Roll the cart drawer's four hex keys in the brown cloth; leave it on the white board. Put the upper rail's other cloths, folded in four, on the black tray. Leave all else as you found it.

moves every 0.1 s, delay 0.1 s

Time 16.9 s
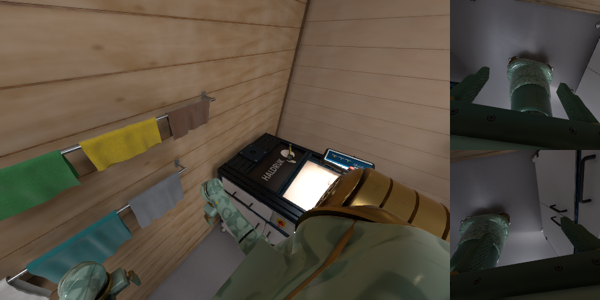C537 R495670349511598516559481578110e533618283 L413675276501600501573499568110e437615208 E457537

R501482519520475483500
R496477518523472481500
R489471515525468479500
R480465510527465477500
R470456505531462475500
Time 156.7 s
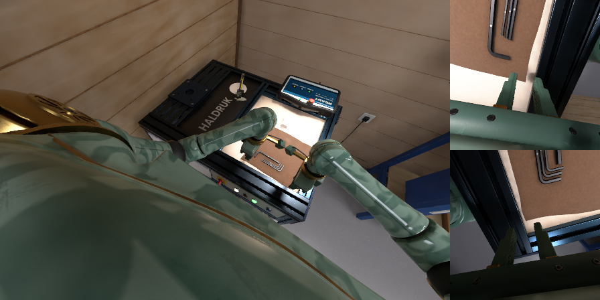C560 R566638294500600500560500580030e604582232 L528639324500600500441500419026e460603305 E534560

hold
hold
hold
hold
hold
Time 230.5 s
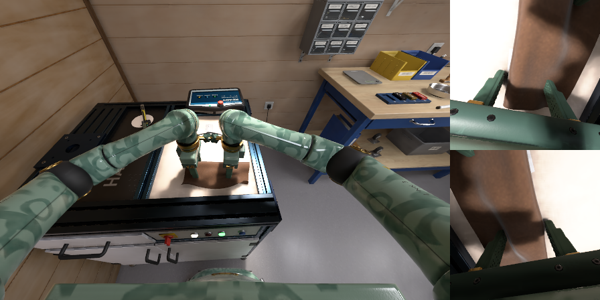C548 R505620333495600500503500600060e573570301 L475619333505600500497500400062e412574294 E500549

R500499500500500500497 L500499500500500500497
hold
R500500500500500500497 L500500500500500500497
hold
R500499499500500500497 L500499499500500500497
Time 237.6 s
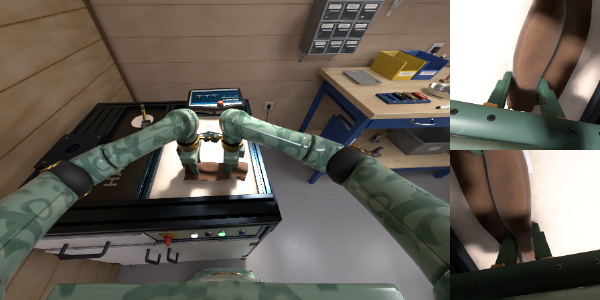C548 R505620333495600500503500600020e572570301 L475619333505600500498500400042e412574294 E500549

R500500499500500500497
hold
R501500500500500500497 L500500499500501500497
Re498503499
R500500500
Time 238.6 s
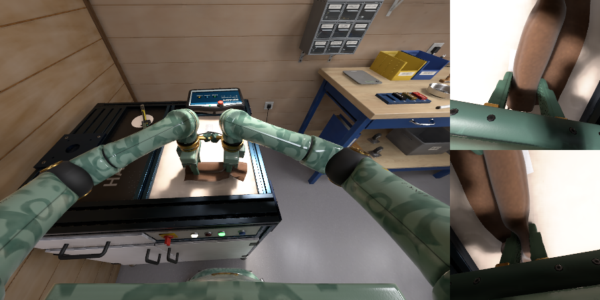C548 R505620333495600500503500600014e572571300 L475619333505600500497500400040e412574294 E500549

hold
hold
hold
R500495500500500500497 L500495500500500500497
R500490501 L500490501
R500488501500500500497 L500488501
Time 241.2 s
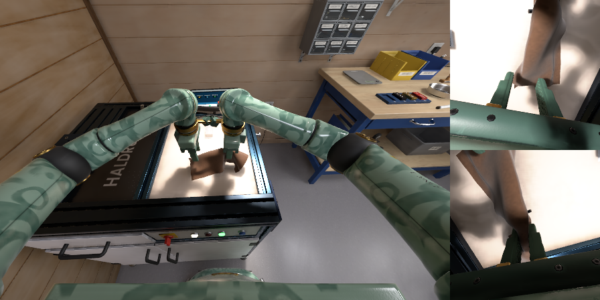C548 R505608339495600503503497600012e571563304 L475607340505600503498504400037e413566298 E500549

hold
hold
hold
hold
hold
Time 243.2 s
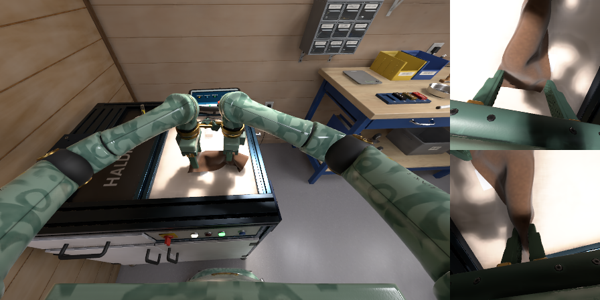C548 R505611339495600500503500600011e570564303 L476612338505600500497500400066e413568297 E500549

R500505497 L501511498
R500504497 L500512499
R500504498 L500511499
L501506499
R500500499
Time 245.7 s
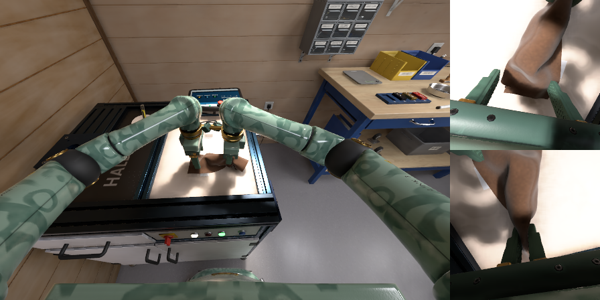C548 R505614337495600500503500600011e571566303 L477615342505600500497500400078e417570298 E500549

L500509499
R500499499 L499509500
hold
L499507499
hold
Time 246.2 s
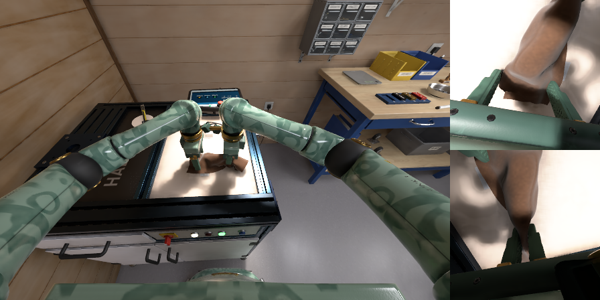C548 R505614337495600500503500600011e571566303 L476618342505600499497499400075e417571298 E500549

hold
hold
hold
hold
hold
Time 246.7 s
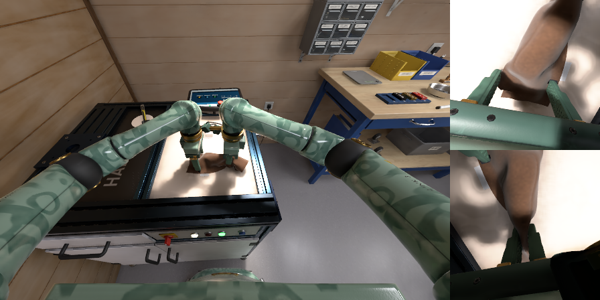C548 R505614337495600500503500600011e571566303 L476618342505600499497499400075e417571297 E500549

hold
hold
hold
hold
hold
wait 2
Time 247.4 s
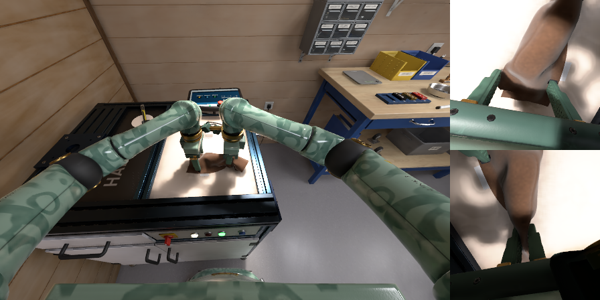C548 R505614337495600500503500600011e571566303 L476618342505600499497499400075e417571297 E500549

hold
hold
hold
hold
hold
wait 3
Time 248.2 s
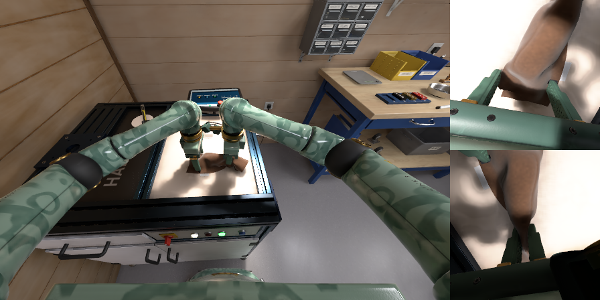C548 R505614337495600500503500600011e571566303 L476618342505600499497499400075e417571297 E500549

hold
hold
R500501500 L499499500
R501503500 L499494500
R501503499 L499489500e498498500
R501503498 L498487499501500500495
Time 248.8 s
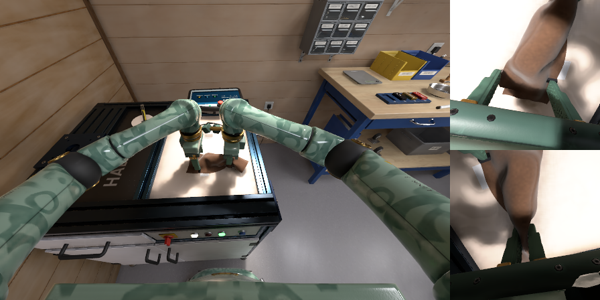C548 R505615337495600500503500600011e571566302 L476617341505600499497500400075e417571297 E500549

R501504498 L496489501
R501504499 L493491504500500500496
R501505499 L491491505
R501505498 L491491505500500500496
R501505498 L491492504
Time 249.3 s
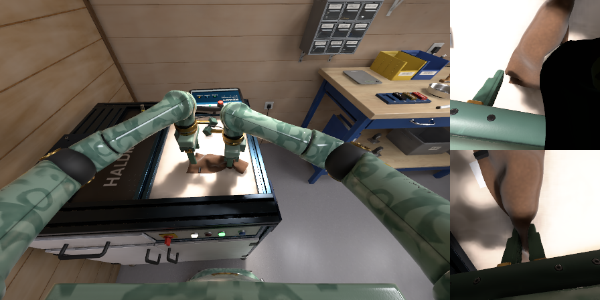C548 R506617337495600500503500600011e571568302 L473611343505600500497500400062e415568298 E500549

R501505498 L492492504
L495495503
hold
hold
L500499499500500500497
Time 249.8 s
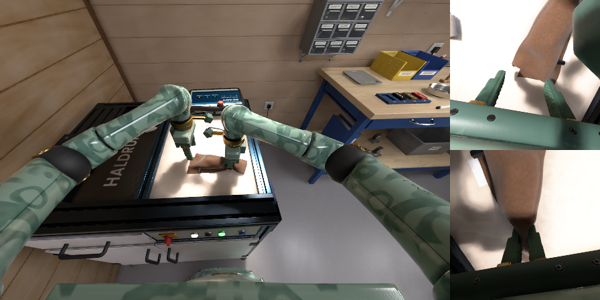C548 R506619336495600500503500600011e572569301 L470609345505600500497500400062e413566298 E500549

hold
L500500500
hold
hold
hold
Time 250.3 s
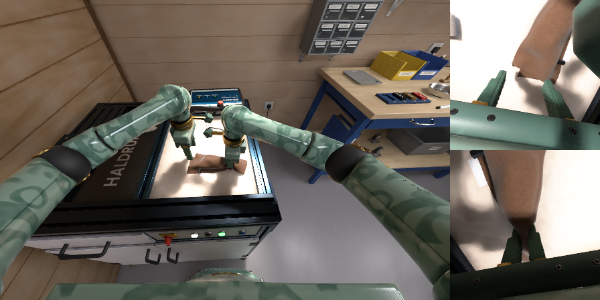C548 R506619336495600500503500600011e572569301 L470609345505600500497500400059e413566298 E500549

hold
hold
hold
hold
hold
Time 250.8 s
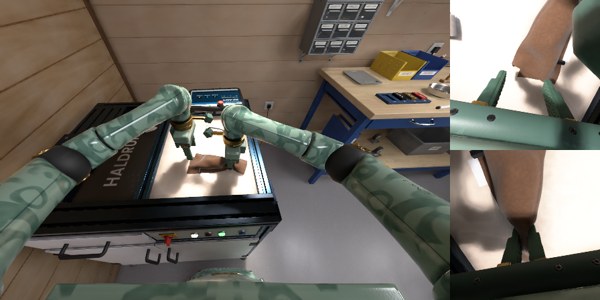C548 R506619336495600500503500600011e572569301 L470609345505600500497500400059e413566298 E500549

hold
hold
hold
hold
hold
hold
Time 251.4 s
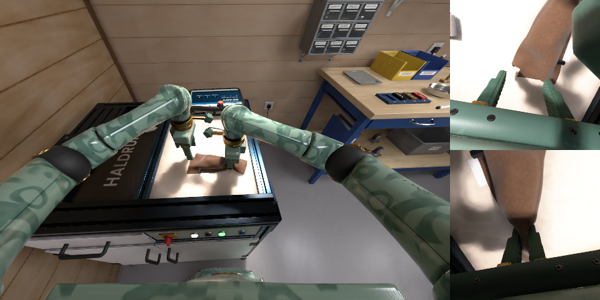C548 R506619336495600500503500600011e572569301 L470609345505600500497500400059e413566298 E500549

hold
hold
hold
hold
L504502496500500500517
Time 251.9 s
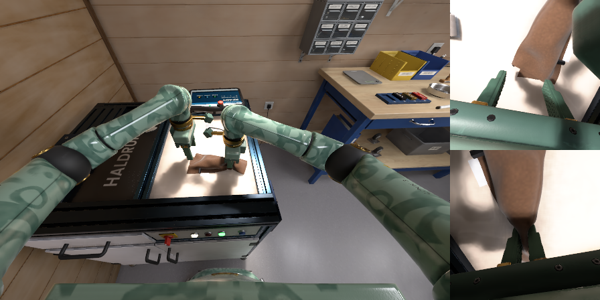C548 R506619336495600500503500600011e572569301 L470609345505600500497500400059e413566298 E500549

L508504492500500500533
L509506491
L509506491500501500516
L509506491
L509506492500500500500
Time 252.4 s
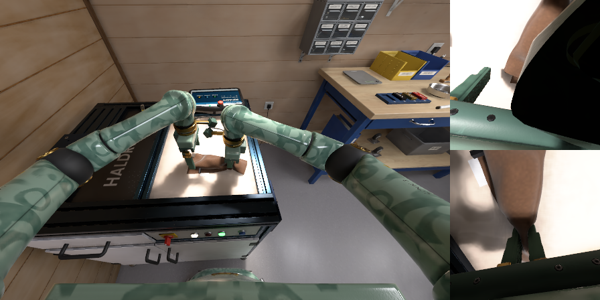C548 R506619336495600500503500600011e572569301 L474611341505600500497500400108e414568298 E500549

L506509495
L503512498
L502514499
L502513499
L501507499
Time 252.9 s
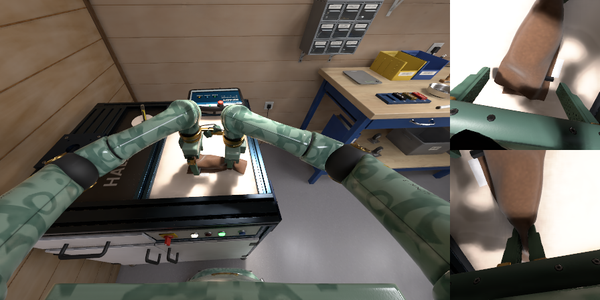C548 R506619336495600500503500600011e572569301 L476617339505600500497500400108e415571297 E500549

hold
L500500500
hold
hold
hold
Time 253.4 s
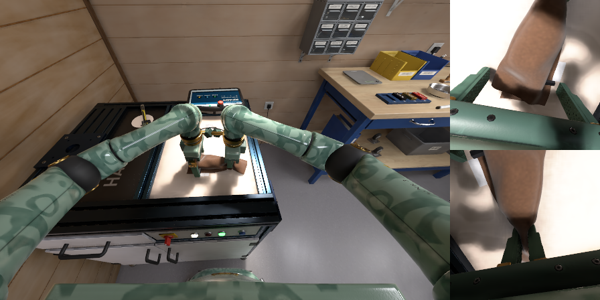C548 R506619336495600500503500600011e572569301 L477619339505600500497500400108e416573296 E500549

hold
hold
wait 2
L500500500500500500496
hold
L500499501500500500496
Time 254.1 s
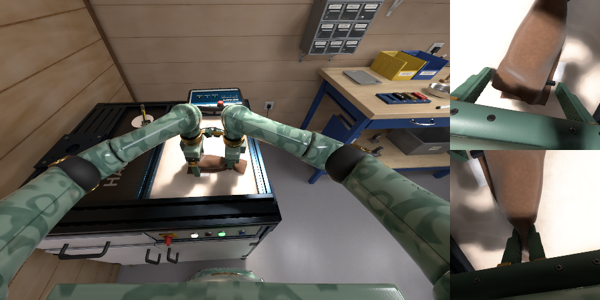C548 R506619336495600500503500600011e572569301 L477619339505600500497500400104e416573296 E500549

L500499502
L500500503500500500496
L500500503
L500499502500500500496
L500499502
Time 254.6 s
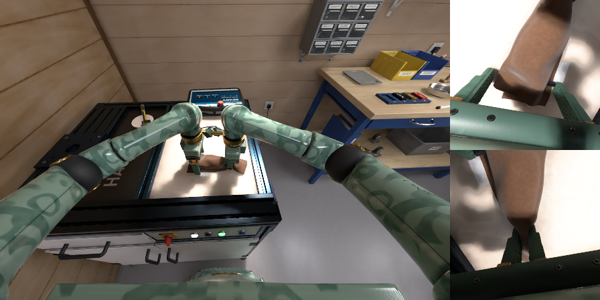C548 R506619336495600500503500600011e572569301 L477619340505600500497500400092e417572297 E500549

L500499502500500500496
L499500502
L499500502
hold
hold
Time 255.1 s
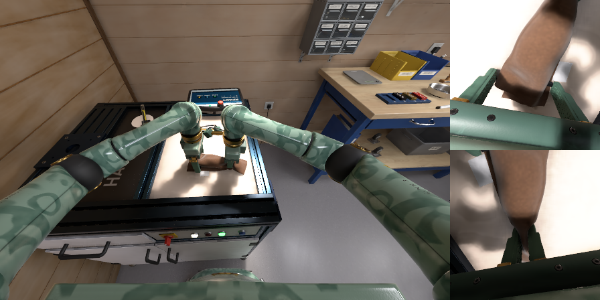C548 R506619336495600500503500600011e572569301 L477619342505600499497500400088e417572297 E500549

hold
hold
hold
hold
hold
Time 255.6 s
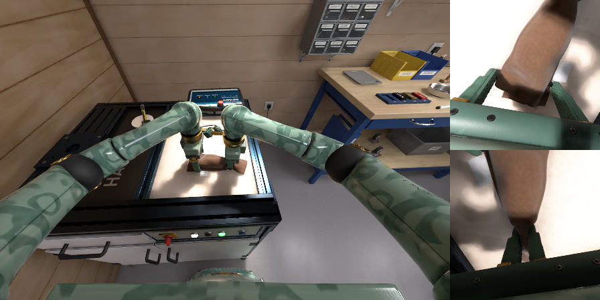C548 R506619336495600500503500600011e572569301 L477619342505600500497500400088e417572297 E500549

hold
hold
hold
hold
hold
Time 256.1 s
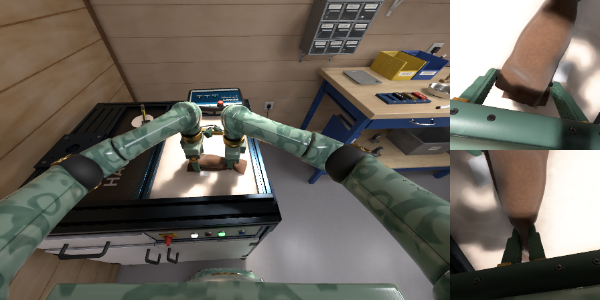C548 R506619336495600500503500600011e572569301 L477619342505600500497500400088e417572297 E500549

hold
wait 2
L500499501500500500497
L500499502
L500500503500500500497
L500500503
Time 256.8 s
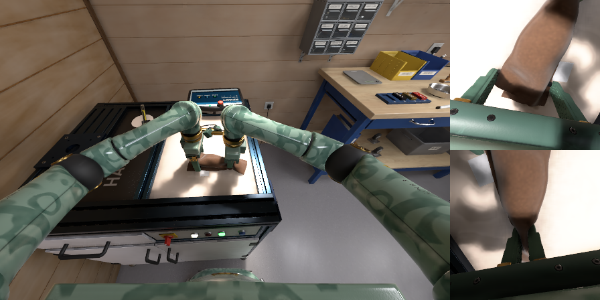C548 R506619336495600500503500600011e572569301 L476619342505600499497500400082e417572297 E500549

L500499502501500500497
L500499502
L500500502500500500497
L500500502
L500500502500500500497
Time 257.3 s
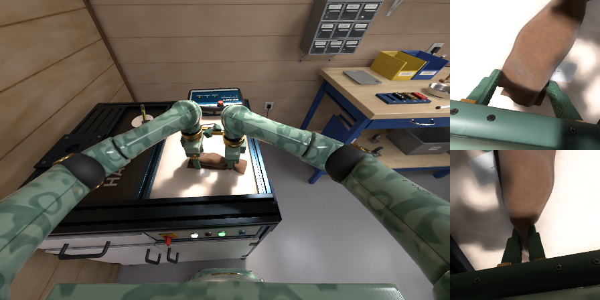C548 R506619336495600500503500600011e572569301 L476619344505600500497500400076e418572297 E500549

L500500502
L500499501500500500497
hold
hold
hold
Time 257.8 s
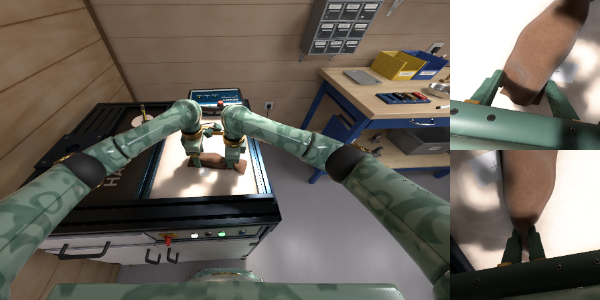C548 R506619336495600500503500600011e572569301 L476619344505600500497500400070e419572298 E500549

L500500500
hold
L500500499500500500497
hold
hold
hold
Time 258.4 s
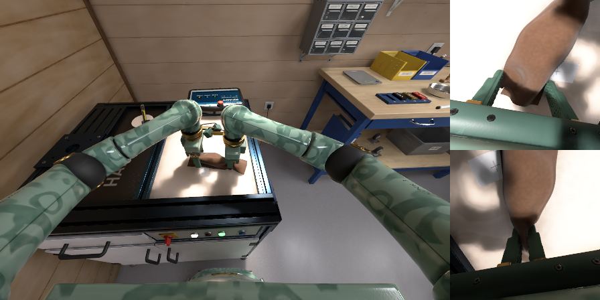C548 R506619336495600500503500600011e572569301 L476619344505600500497500400067e418572298 E500549

hold
hold
hold
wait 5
L500494499500500500509
L499489498500500500496
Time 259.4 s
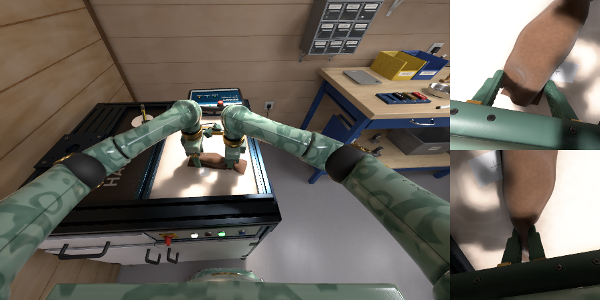C548 R506619336495600500503500600011e572569301 L476619344505600500497500400067e418572298 E500549

L495488496500500500496
L492490494500500500496
L490490494500500500496
L491491494500500500496
L493497494500500501500
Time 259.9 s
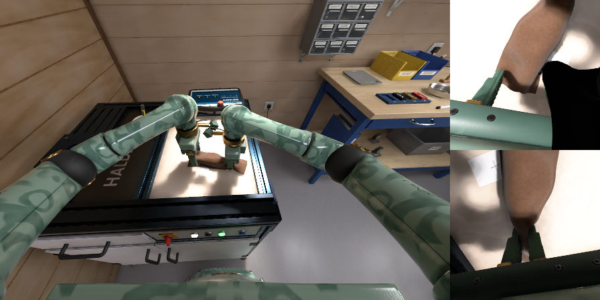C548 R506619336495600500503500600011e572569301 L473613342505600500497500400067e414569297 E500549

L496502494500500502496
L497504495500500502496
L497504495499500502500e500504498
L497504494499500503496
L498504494
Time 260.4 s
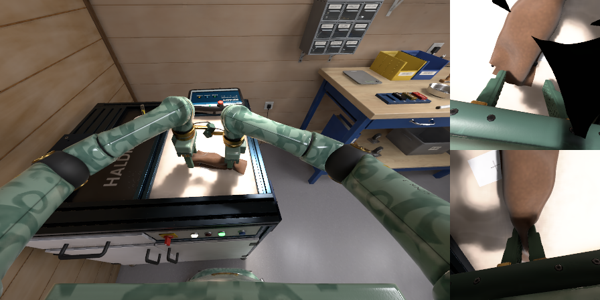C548 R506619336495600500503500600011e572569301 L470614339502600500497500400060e412569296 E500549

L498502497500500501496
hold
L500500500500500500496
hold
L501500499500500500496
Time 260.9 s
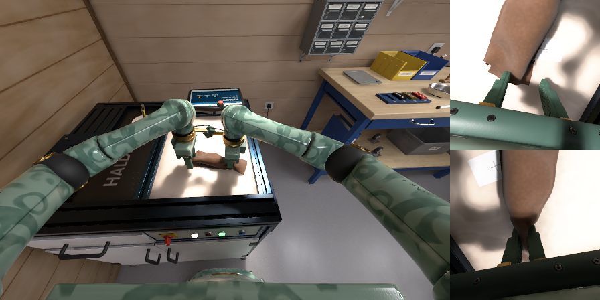C548 R506619336495600500503500600011e572569301 L470615338500600500497500400048e411569296 E500549

hold
L500499499500500500496
hold
L500500500500500500496
L500500500
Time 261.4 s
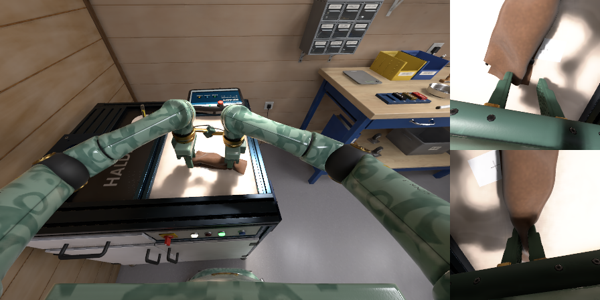C548 R506619336495600500503500600011e572569301 L470615338500600500497500400040e411569296 E500549

L500499500500500500496
hold
L500500500500500500496
hold
L500500499500500500496
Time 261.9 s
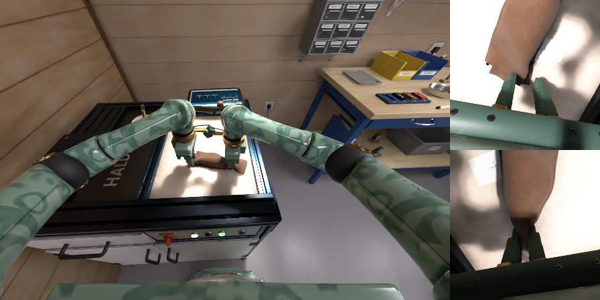C548 R506619336495600500503500600011e572569301 L470615338500600500497500400028e411569296 E500549

hold
L500499499500500500496
hold
L500500500500500500496
L500500500
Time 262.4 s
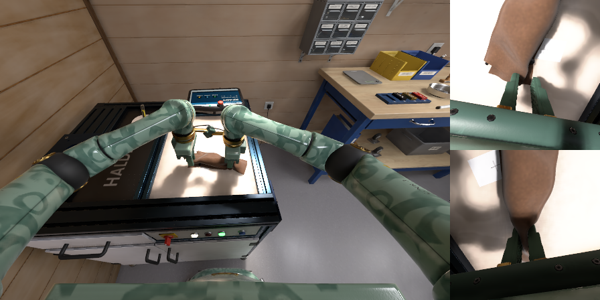C548 R506619336495600500503500600011e572569301 L470615338500600500497500400020e411569296 E500549

L500499500500500500496
hold
L500500500501500500497
hold
L500500499500500500497
